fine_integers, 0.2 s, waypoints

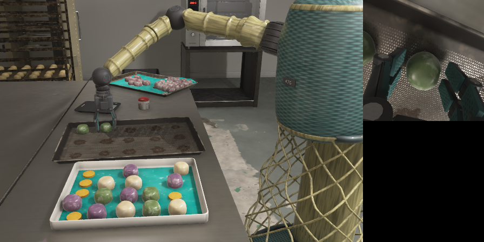R 730 -590 32, 0 0 -100, -97 23 0, 64. Base. Camera 1046 842 614, -41 -83 -37, -90 44 1
73028,-58965,3191,-19536,24597,-32,6429,0,0,0

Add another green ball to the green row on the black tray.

73113,-58671,5966,-19539,24600,-34,6428,12,0,-1
